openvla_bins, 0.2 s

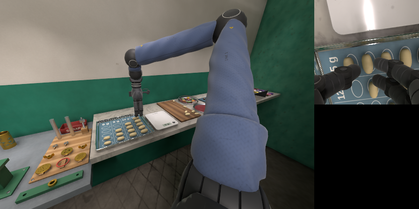R -130 57 719, -1 92 38, 27 37 -89, 19, tips 0 -21 177, 15 20 178, -15 20 178. Base. Head -56 22. Camera 405, 0 -92 -38

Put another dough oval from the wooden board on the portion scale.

159 117 144 127 149 137 31 128 128 128 128 128 128 128 128 128 128 128 128 128 128
